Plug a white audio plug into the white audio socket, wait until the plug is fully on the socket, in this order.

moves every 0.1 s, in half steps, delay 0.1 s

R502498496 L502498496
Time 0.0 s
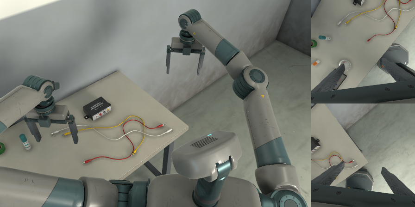C547 R535710494500600500600500495128e588669432 L412718402500600500600500496128e386642321

Le488518507
Le474542511
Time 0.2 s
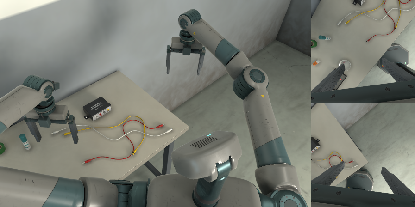C547 R535710494500600500600500495128e588669432 L412718402500600500600500496128e386642321

L502498499e461564517
Le457576522
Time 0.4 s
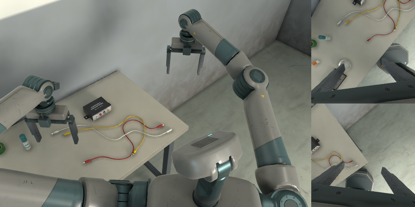C547 R535710494500600500600500495128e588669432 L412718402500600500600500496128e384644321

Le459578525
Le462580530
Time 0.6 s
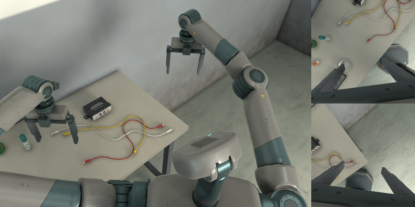C547 R535710494500600500600500495128e588669432 L412718402500600500600500496128e381651322

Le465580531
L502498496500500500460e468584536
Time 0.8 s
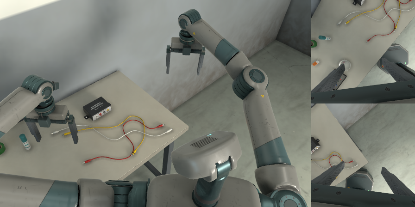C547 R535710494500600500600500495128e588669432 L412718402500600500600500496128e377658324

R505498497 L504510500500502500460e476570533
R507498496 L508526505500506500460e483552529
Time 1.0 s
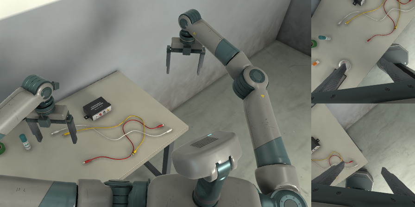C547 R535710494500600500600500495128e588669432 L412718402501600500600499496104e374665327

R516498495e511492498 L512554512498510501460
R522498494e520488497 L519582519499516503461
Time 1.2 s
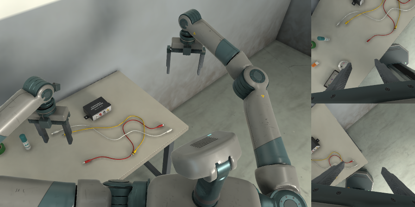C547 R536710494500600500600500496128e589669432 L413721403501600500600499494064e373670329

R534498494e530484496 L529606529501522502500
R540498492e539484495 L539618537500524500500
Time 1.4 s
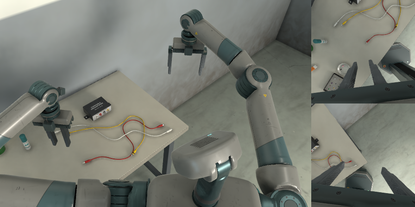C547 R538710493500600500600500496128e591668432 L414729405500600500599500489040e372673332

R541498491e541486494 L547610539500524500500
R543498490 L552592539502520499500e495666599
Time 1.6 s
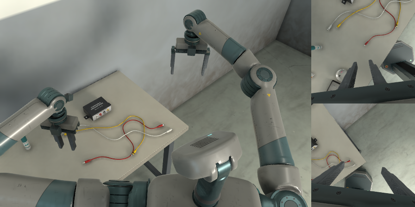C547 R541710493500600500600500495128e595666431 L418739408500600499598500481040e370680337

R541498491 L552576536502518499500e508656594
R545498489 L562566540503518501500e523632599
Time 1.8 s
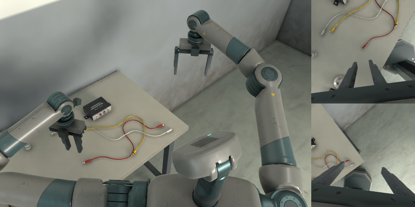C547 R545710492500600500600500495128e599665431 L422748412500600500597499475040e369694346

R554498488 L580562547501522502500e535610615
R564498486e556492492 L600556556501524502500e546586629
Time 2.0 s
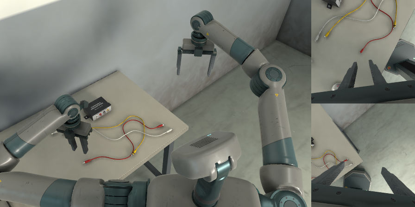C547 R548710492500600500600500496128e603665431 L427754415500600500595500470040e370706353

R574500487e563488487 L614546564500526500500e555560640
R580498486 L623530568500526500500e562528643
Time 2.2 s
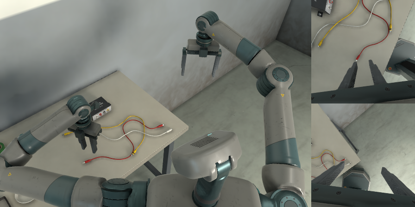C547 R554710491500600500600500495128e608665430 L436759421500600500593500463040e374715364

R582496485 L628514567502526499500e572500644
R584498484 L632502567503528501500e574476640
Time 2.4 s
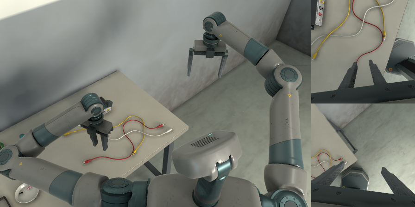C547 R561710490500600500600500495128e615663429 L447762427500600499590499456040e379718377

R586498483 L633496564503528501500e583460636
R586498483 L634494566502528499500e587452627
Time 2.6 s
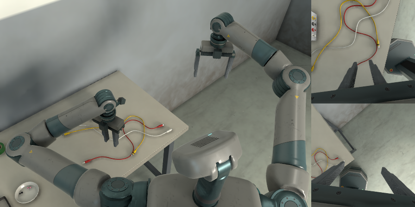C547 R568710489500600500600500496128e621663427 L458762433500600500585500448040e386717390

R584498484 L631494565502526499500e599464620
R579498484 L631494565502526499500e608482612
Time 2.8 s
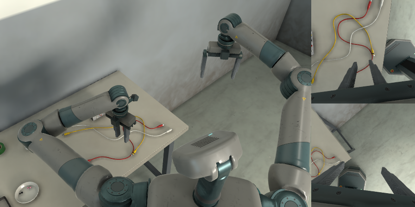C547 R576710488500600500600500496128e628664425 L470762439499600500581500441040e393713402

R578498485 L634494566502526499500e613476604
R573498486 L634494566502528499500e617476595
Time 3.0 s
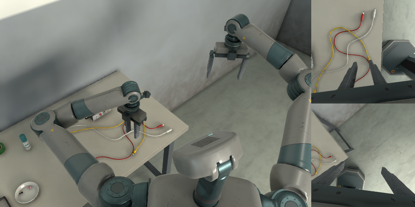C547 R582710487500600500600500496128e634664423 L481761445499600500576500435040e402710412

R569498486 L634498566502528499500
R563498487 L633504564502526499500
